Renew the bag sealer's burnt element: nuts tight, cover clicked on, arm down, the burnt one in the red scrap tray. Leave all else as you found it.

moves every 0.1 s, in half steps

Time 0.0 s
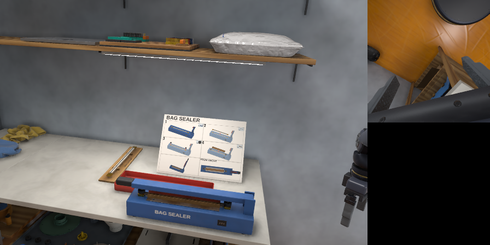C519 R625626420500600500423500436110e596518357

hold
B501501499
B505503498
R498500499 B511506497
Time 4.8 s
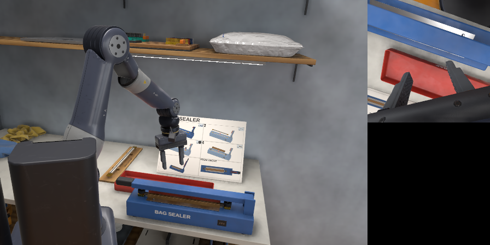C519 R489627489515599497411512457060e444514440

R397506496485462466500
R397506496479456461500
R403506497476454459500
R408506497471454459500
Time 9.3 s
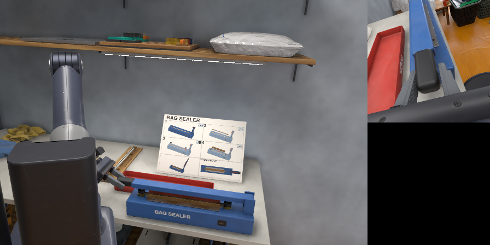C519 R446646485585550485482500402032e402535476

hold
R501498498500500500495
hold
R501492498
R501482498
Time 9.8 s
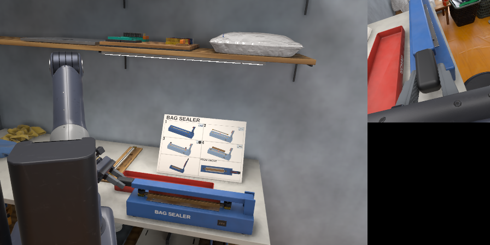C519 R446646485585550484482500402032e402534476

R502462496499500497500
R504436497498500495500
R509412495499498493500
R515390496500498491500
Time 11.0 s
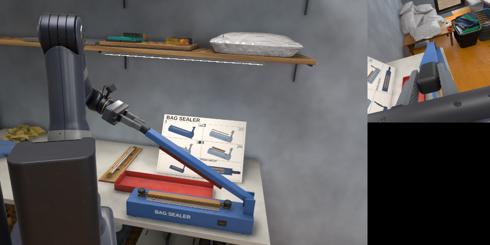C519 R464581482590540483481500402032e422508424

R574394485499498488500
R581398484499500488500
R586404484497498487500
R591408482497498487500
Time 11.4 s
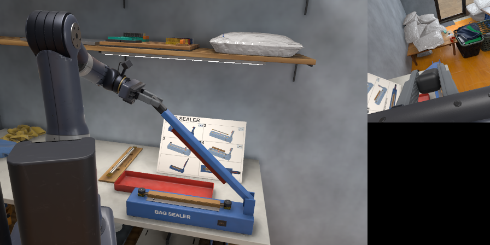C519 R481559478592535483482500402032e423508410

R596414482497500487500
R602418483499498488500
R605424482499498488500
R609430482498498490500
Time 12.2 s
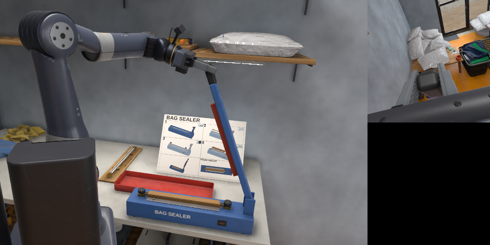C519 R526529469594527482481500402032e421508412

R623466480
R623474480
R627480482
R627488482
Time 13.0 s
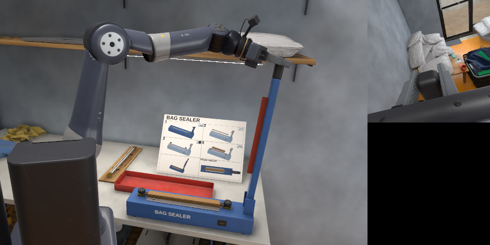C519 R579522459595527482481500402032e449513429

R595518489
R572516495
R547514499
R530510502
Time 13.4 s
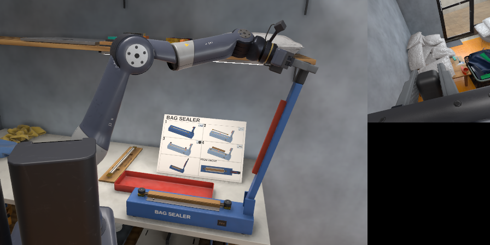C519 R595525456595526482481500402031e463518433

R515506505
R507504508
hold
hold
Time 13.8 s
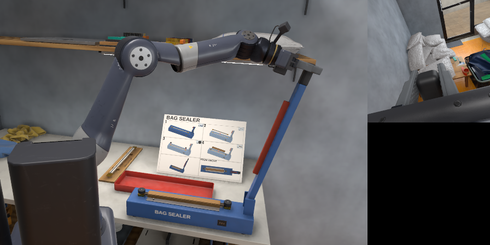C519 R597526456595526482481500402032e465519433

hold
R499500502500500500500
hold
hold
hold
R498498499
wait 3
R497498501500500500538
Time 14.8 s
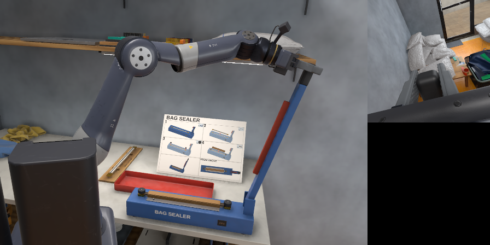C519 R598526456595526482481500402032e464519433

hold
hold
R498500499
hold
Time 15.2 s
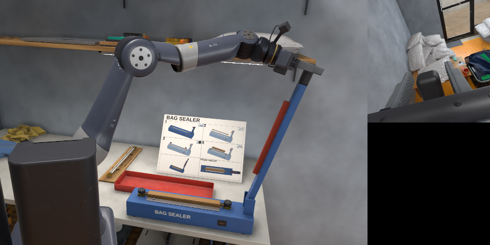C519 R597525456595526482481500402060e464519433

hold
hold
hold
R495500502
R488498507
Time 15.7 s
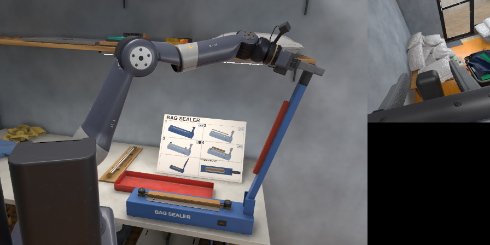C519 R597526456595526482481500402070e464519433

R479496512501498498500
R467492513
R458488508
R457486506
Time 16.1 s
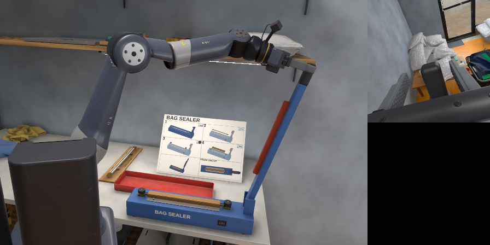C519 R591524458595526483482501402070e459516432

R459492507502502501500
R458508508508502502500
R454526508516504503500
R444548510528508507500
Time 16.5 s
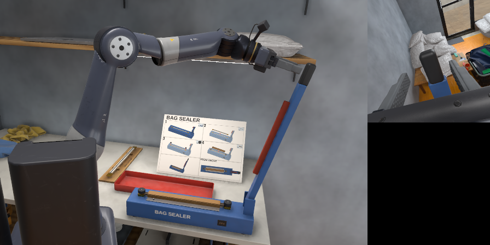C519 R582526460594528483480507402070e451513430

R434568512538514510500
R427584513549518513500
R425592512559524516500
R425596512566532519500
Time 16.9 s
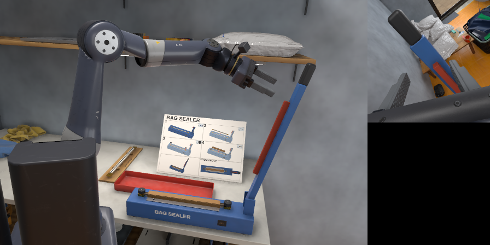C519 R566544462589542484466538414070e443510427

R427596513574540521500
R431592513578548523500
R432590511579556525500
R436586513574562525500
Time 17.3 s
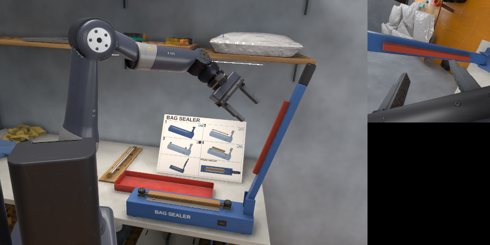C519 R551564465575565486435567464070e439510426

R438582512570566525500
R438580512566570528500
R439580510561574530500
R439582510555578529500
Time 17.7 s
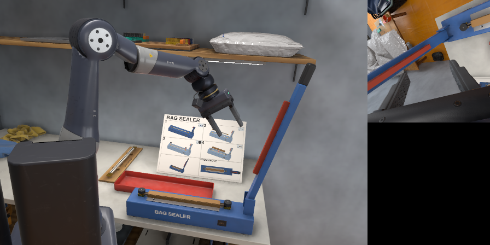C519 R538582468553584490423553536070e440510427

R437582511548582530500
R431586513543584530500
R431590513536584531500
R429592512528578529500
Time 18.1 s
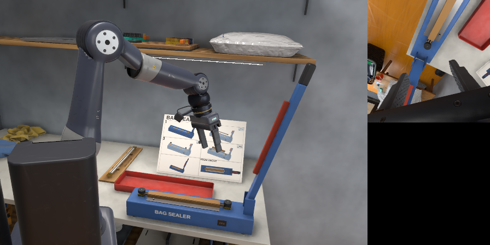C519 R523602471527596495457517588070e444511429

R429594512522572528500
R431596513515562525500
R437592511510552520500
R448580510508540515500
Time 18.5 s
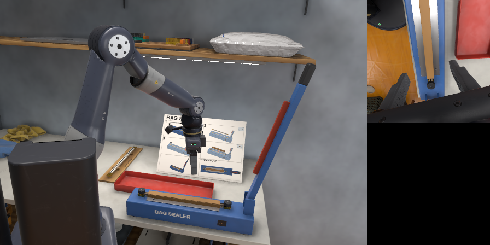C519 R508623473507600498502501600070e450514434

R461562507505528512500
R476542504503518508500
R487526500500510504500
R494512499
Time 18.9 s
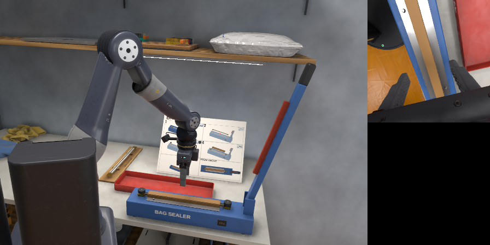C519 R502633474500600500518500598070e454516438

hold
hold
hold
R500500500500500500469
R500508500
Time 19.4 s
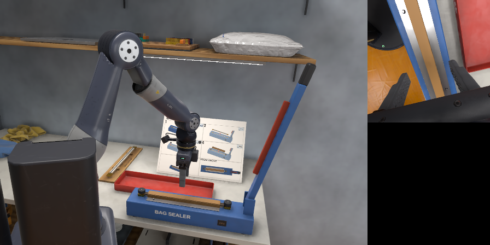C519 R502634474500600500518500598064e454516438

R500520500
R501538498
R501552498
R501556498
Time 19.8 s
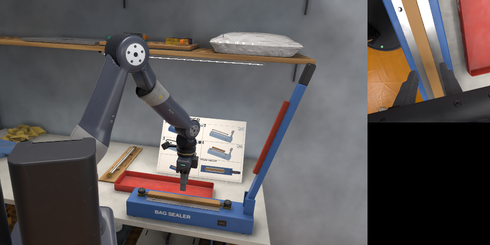C519 R502642474500600500518500598039e458519442

R501552498
R501544498
R500532500
R498522499
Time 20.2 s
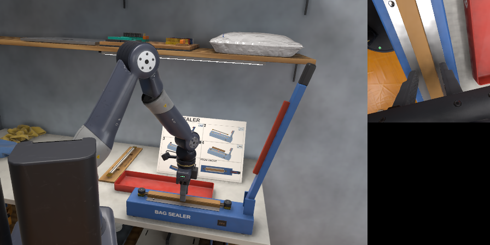C519 R503652474500600500518500598039e464523446

R498518499
hold
hold
hold
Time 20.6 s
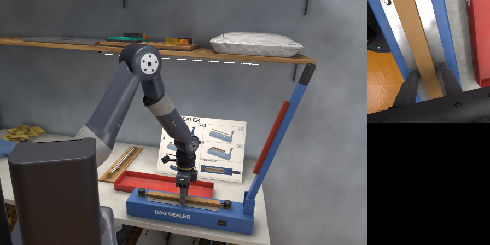C519 R503654474500600500518500598039e466524447

hold
hold
R497500501
hold
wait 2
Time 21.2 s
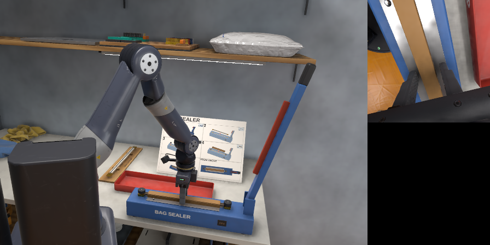C519 R502654474500600500518500598039e465524447

R498498499500500500461
hold
hold
R500500500
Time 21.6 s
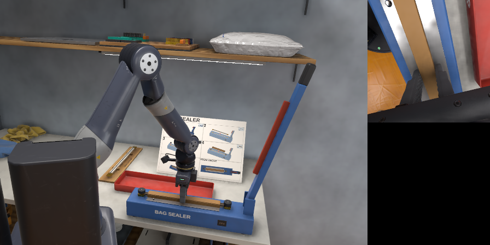C519 R502654474500600500518500598023e465524447

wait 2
R500494500
R500484500
R498470499
R498462499
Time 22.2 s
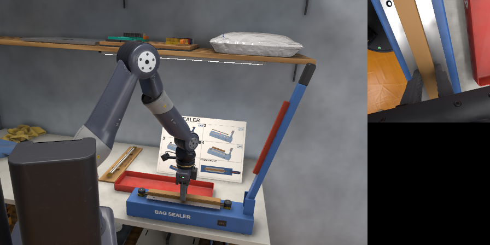C519 R502651474500600500518500598023e463522445

R489454504
R476448508
R453450515
R424458523
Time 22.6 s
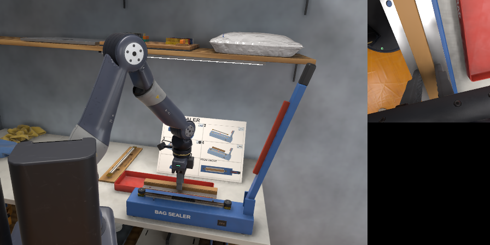C519 R497640476500600500518500598023e454517441

R405468527
R397476528
R396484527
R396492527499500502500
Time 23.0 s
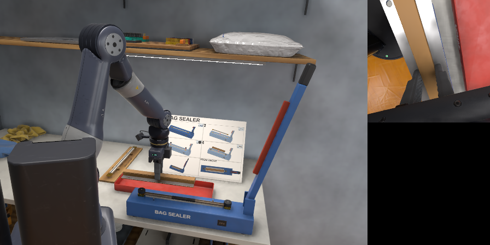C519 R475635482501600500518500598023e441512438

R393498528
R392504529
R394508530
R397514528
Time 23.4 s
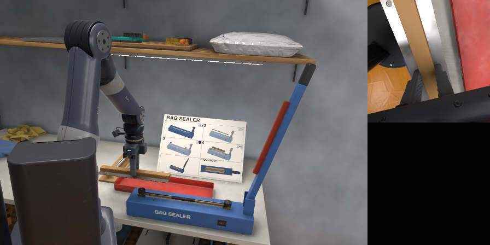C519 R452635489501600499518500598023e432511439

R397520528
R398526526
R398534526
R403542526
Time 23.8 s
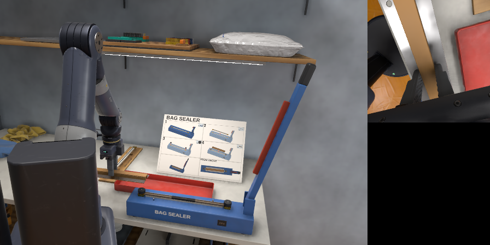C519 R429641495501600500518500598023e425513446

R411554523
R421568519
R442580514500502500500
R468586507
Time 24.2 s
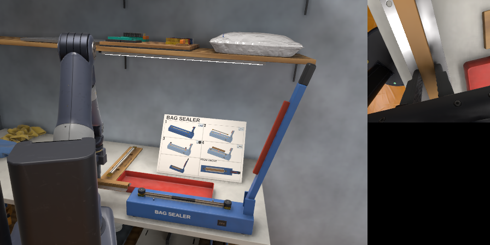C519 R412655499501600499518501598023e417521462

R490580502
R505562498
R509540495
R506526496
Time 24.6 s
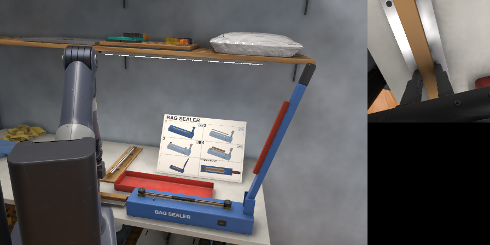C519 R411669499500600499518501598023e414530474

R503516499
R500506500
hold
hold
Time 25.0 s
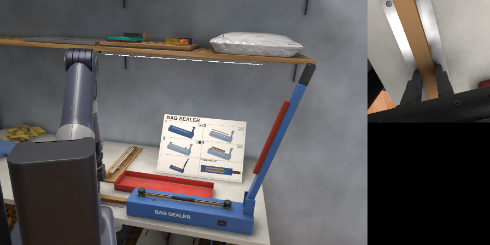C519 R411671499500600500519500598023e414531476

hold
R501500498500500500521
hold
hold
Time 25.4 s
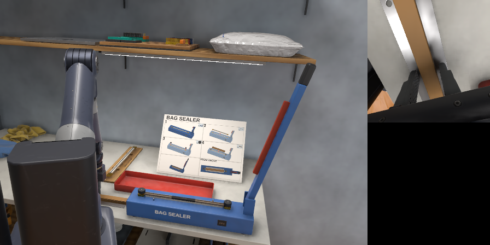C519 R411672499500600500519500598040e414531476

hold
hold
hold
R501494498
R501484498
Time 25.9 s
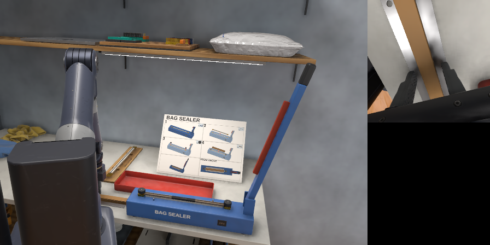C519 R411671499500600500518500598044e414531476

R504474497500502500500
R508466497500506500500
R521458493500516500500
R543452485500530500500
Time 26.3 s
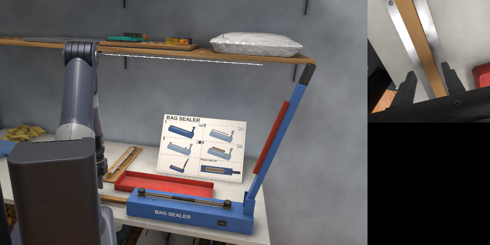C519 R415663498500600500527500596044e417526469

R560448478500548500500
R572446475500568500500
R575450474499582497500
R574456476499590497500
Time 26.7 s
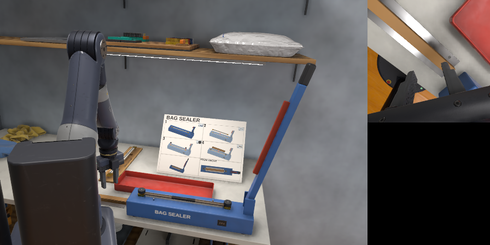C519 R430651492500600500573500568044e426518456

R572460475499594497500
R575462474500596500500
R578462473500590500500
R580464473499580497500
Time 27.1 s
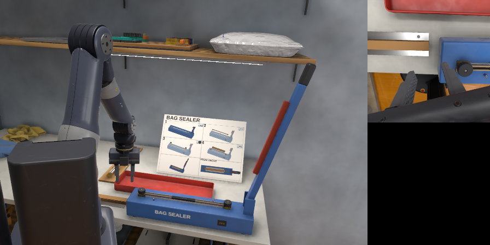C519 R447643487499600500600501505044e432513445

R578470473499566497500
R571480477499548497500
R553492483498530499500
R533502492498516499500
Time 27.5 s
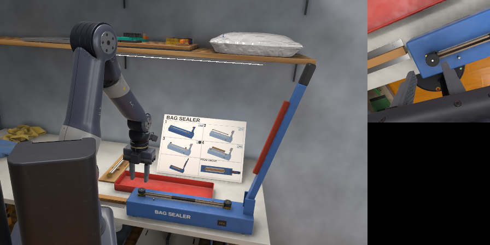C519 R461639482499600500596500472044e436512439

R515508496499508497500
hold
R501500498500500500500
hold
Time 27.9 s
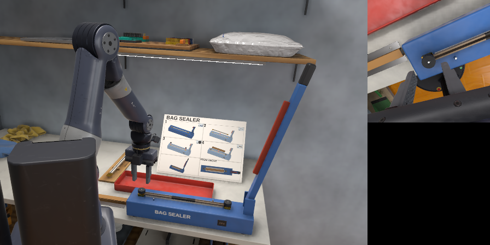C519 R462640482500600499595500470044e438512440

R500500500
R500504500500500500493
R500510500
R499522502
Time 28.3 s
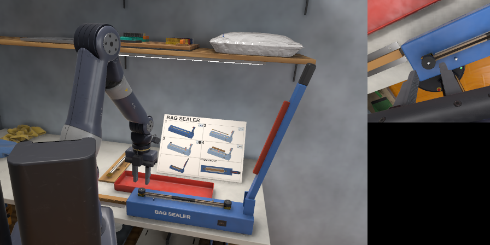C519 R462642482500600500595500470037e438513441

R499534502
R501536503
R500530500
R500524500
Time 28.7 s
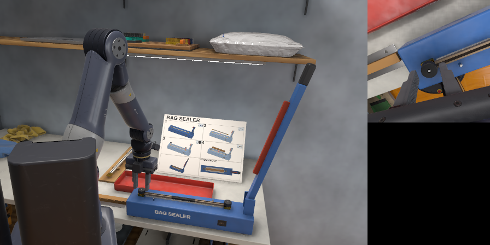C519 R462649482500600499595500470037e442515447

R500518500
R500512500
hold
hold
hold
